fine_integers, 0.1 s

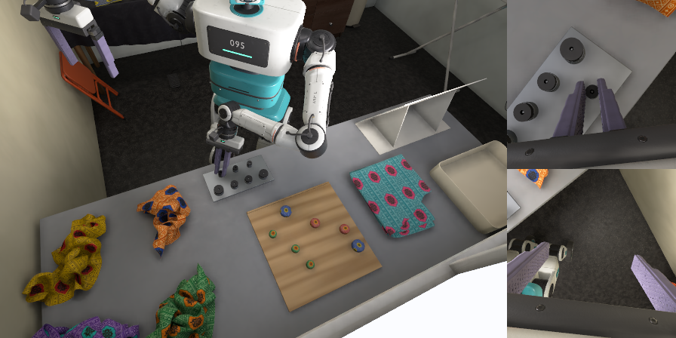R 385 -356 424, 0 0 -100, 0 -100 0, 128. L 376 16 40, 41 -1 -91, -2 -100 0, 19. Base. Camera 858 283 954, -50 -14 -85, -34 94 5
38457,-35585,42419,31416,-9,4,12800,37639,1649,3968,30669,-382,6536,1919,0,0,0

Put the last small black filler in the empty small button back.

38497,-35592,42418,31416,-10,-1,12800,37639,1653,3743,30673,-383,6503,3419,3,0,2
